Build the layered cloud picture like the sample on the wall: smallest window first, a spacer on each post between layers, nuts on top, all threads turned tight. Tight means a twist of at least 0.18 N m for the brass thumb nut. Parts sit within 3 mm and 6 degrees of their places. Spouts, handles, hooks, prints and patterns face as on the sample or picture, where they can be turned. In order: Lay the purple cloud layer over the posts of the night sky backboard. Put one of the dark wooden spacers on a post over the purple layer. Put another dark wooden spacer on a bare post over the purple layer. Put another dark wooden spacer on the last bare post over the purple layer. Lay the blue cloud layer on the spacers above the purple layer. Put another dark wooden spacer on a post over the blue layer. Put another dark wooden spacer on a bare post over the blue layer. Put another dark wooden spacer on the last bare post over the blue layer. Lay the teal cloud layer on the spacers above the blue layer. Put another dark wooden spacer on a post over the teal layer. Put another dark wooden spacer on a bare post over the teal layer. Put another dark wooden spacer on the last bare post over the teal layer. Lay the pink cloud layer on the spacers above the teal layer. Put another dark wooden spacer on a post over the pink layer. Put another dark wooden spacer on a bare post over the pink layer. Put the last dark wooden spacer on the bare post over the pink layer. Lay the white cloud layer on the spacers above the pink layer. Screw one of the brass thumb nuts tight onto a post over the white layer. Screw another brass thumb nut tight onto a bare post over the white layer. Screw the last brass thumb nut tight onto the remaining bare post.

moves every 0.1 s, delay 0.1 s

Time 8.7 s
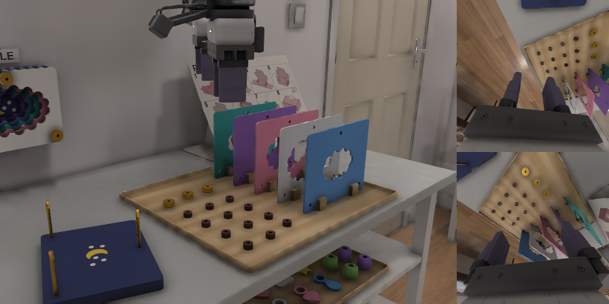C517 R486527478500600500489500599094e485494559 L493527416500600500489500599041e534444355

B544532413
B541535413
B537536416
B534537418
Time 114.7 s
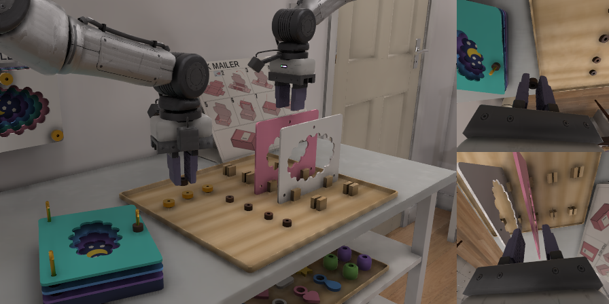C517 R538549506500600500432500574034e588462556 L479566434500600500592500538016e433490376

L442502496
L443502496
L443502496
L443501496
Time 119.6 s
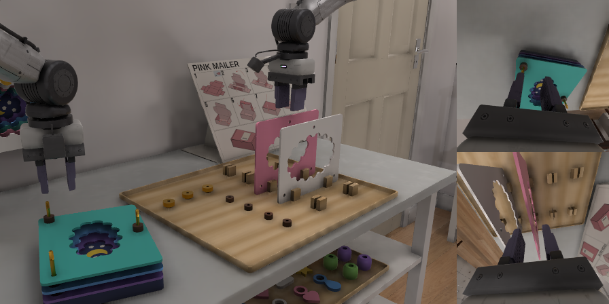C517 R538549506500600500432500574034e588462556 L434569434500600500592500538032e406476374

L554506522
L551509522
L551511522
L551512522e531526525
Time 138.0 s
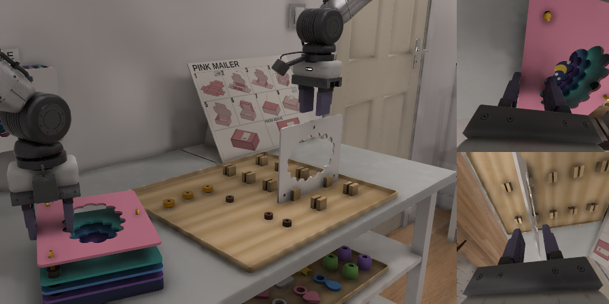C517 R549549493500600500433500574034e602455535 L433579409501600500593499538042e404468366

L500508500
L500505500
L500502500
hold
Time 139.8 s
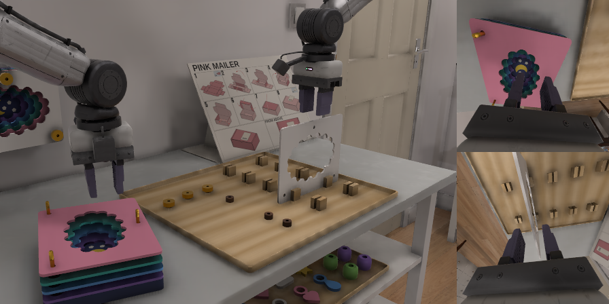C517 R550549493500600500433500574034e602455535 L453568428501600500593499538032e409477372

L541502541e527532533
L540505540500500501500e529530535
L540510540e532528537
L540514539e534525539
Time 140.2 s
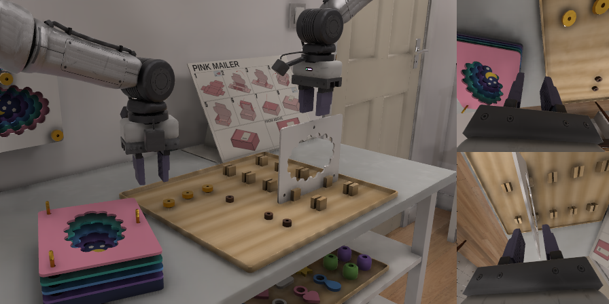C517 R549549493500600500433500574034e602455535 L469570445500600500593500538032e419490386

L539517539e535522539
L538518538e536519540
L539519538e538515540
L538519538e539512541
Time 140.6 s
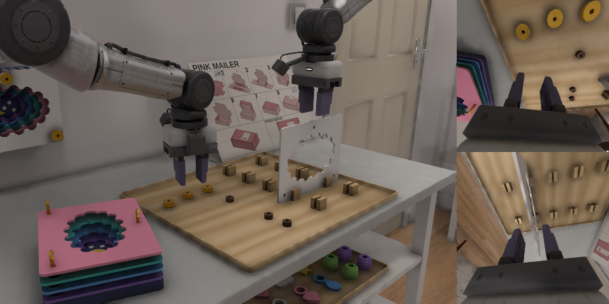C517 R549549493500600500433500574034e602455535 L488578464500600500593500538032e438501407

L536518536e538508539
L532516532e535504537
L525511524
L516507516
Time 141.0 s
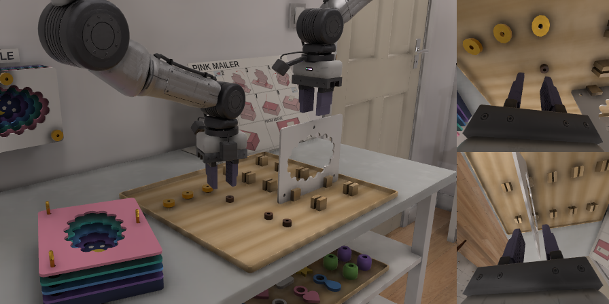C517 R550549493500600500433500574034e602455535 L500585476500600500593500538032e450503419

L507504507
hold
hold
hold
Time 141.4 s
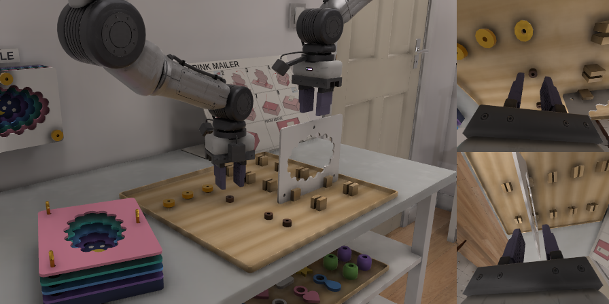C517 R549549493500600500433500574034e602455535 L503586479500600500593500538032e455503424

L500505500
L500511500
L500516500
L500517500500500500469
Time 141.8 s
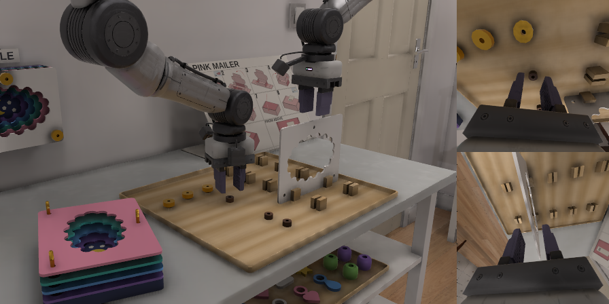C517 R550549493500600500433500574034e602455535 L503590479500600500593500538032e456503426

L500513500
L500507500
L500503500
hold
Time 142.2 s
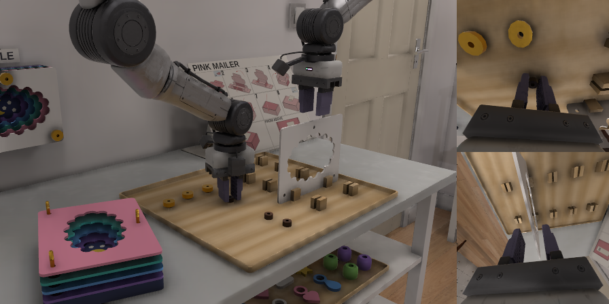C517 R550549493500600500433500574034e602455535 L503594479500600500593500538017e458503427

hold
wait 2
L500494499
L499485498
L494474492e481502483
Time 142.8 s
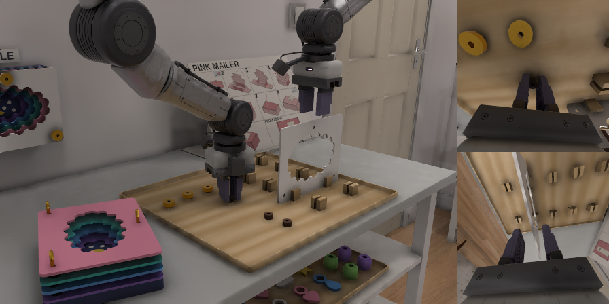C517 R550549493500600500433500574034e602455535 L503593479500600500593500538016e458503427

L488466485e473501475
L483461476e469499467
L481461470e469496463
L477465465e468494461
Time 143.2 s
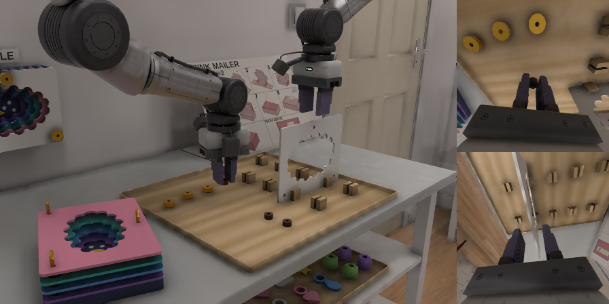C517 R550549493500600500433500574034e602455535 L498577472500600500593500538016e445503413

L474472462e468491460
L471481458e469488460
L470489456e470484459
L469497455e471481460
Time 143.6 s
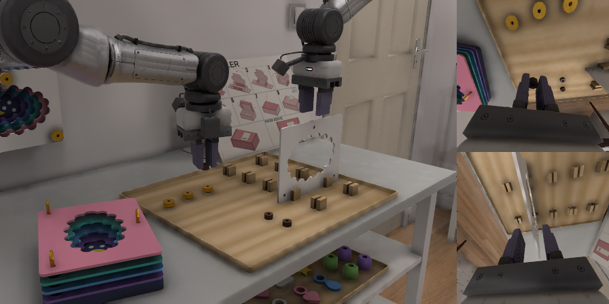C517 R549549493500600500433500574034e602455535 L489567458500600500593500538016e435499400

L469501455e472479462
L469502454e473477463
L469502455e475475465
L472502458e479475468
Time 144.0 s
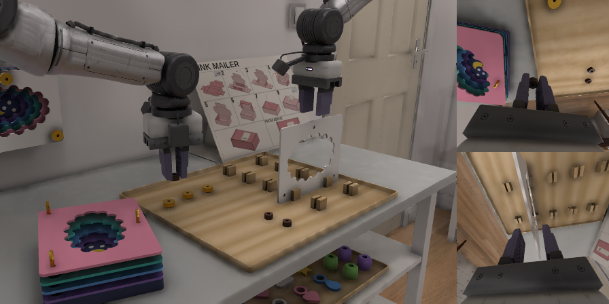C517 R549549493500600500433500574034e602455535 L476567439500600500593500538016e424491384

L475502463e482477473
L481502472
L487501482
L494500492
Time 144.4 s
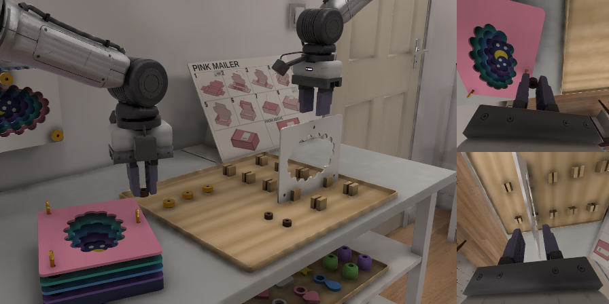C517 R549549493500600500433500574034e602455535 L466568423500600500593500538016e416482372

hold
hold
L500501500
L500503500
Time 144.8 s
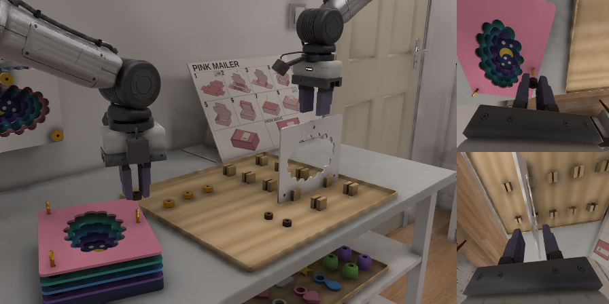C517 R550549493500600500433500574034e602455535 L464568421500600500593500538016e415480371

L500505500
L500505500
L500505500
L500506500
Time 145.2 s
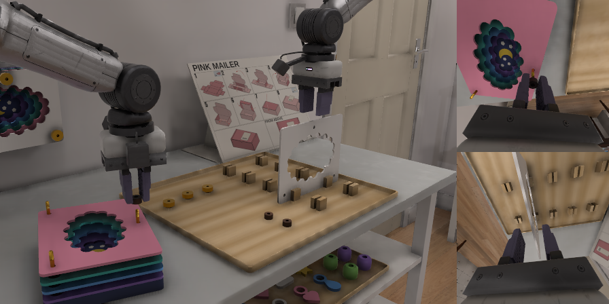C517 R550549493500600500433500574034e602455535 L464569421500600500593500538016e416480371

L500506500
L500505501
L500505500
L500506500
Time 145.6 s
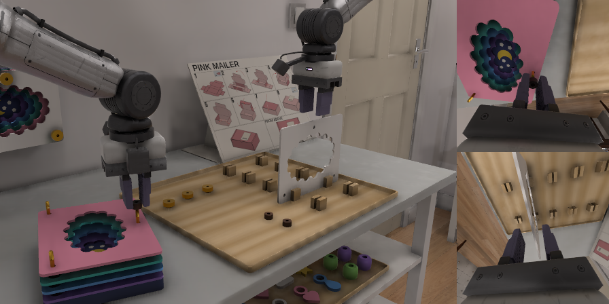C517 R549549493500600500433500574034e602455535 L464572421500600500593500538016e416482372

L500506500
L500505500
L500505500
L500506500
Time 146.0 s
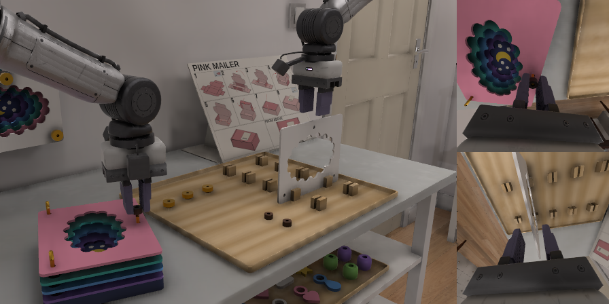C517 R549549493500600500433500574034e602455535 L464574421500600500593500538016e417482373

L500506500
L500505500
L500505500500499500510
L500506500500499500509
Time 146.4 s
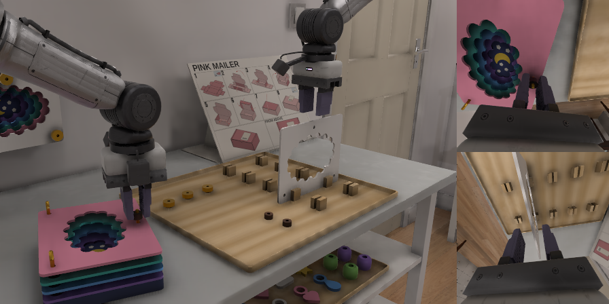C517 R549549493500600500433500574034e602455535 L464577421500600500593500538016e418483373

L501505500
L500503500
hold
hold
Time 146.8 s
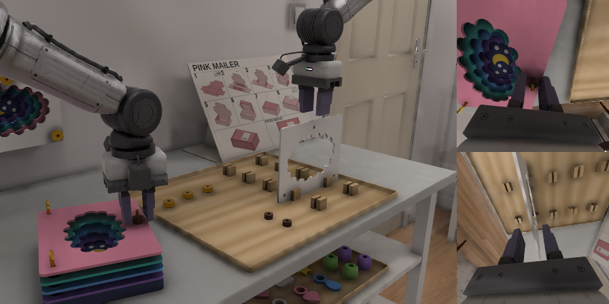C517 R550549493500600500433500574034e602455535 L464578421500600500592500539025e419484374

hold
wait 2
L500491500
L502483501500500500507e494495497
L512477506
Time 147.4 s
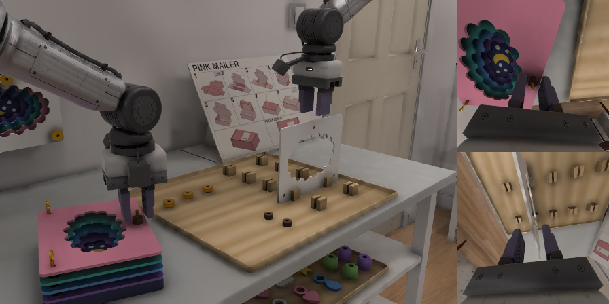C517 R550549493500600500433500574034e602455535 L464576422500600500592500539025e418483374

L524478515500498500500
L539487524500497500500
L547499529500496500500e533526523
L550508530500496500500e538527529
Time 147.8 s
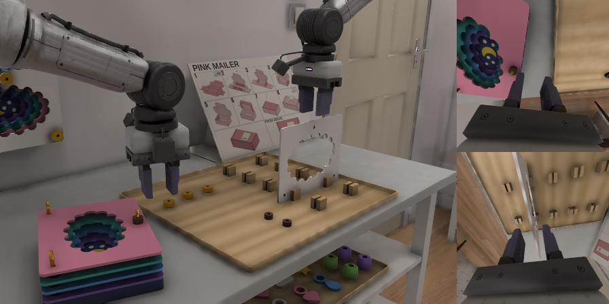C517 R549549493500600500433500574034e602455535 L476569429500600500591500541032e422486375

L549513530500496500500e541525530
L548517529500496500500e544522530
L548519529500496500500e545519531
L548519529500496500500e546515533
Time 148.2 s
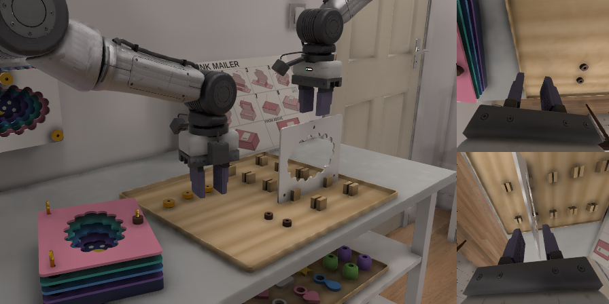C517 R549549493500600500433500574034e602455535 L496575441500600500588500547032e439497388

L547519529500496500500e546511534
L545518527500496500500e545508533
L541516525500496499500e541504532
L531512519
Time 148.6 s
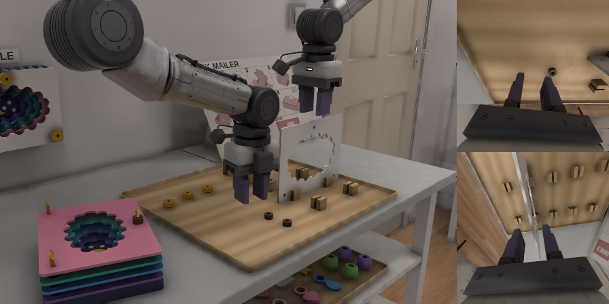C517 R550549493500600500433500574034e602455535 L515583453500600500586500552032e458502402

L519508513500498500500
L509504505
hold
hold
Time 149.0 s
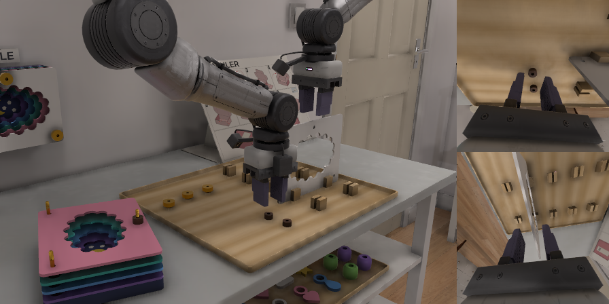C517 R550549493500600500433500574034e602455535 L523586458500600500584500554032e468502410

hold
L500505500
L500511500
L499516500
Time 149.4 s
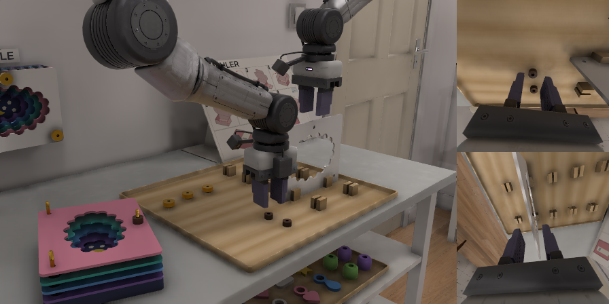C517 R549549493500600500433500574034e602455535 L523587458500600500584500554032e468502410

L500517500500500500468
L500513500
L500508500
hold
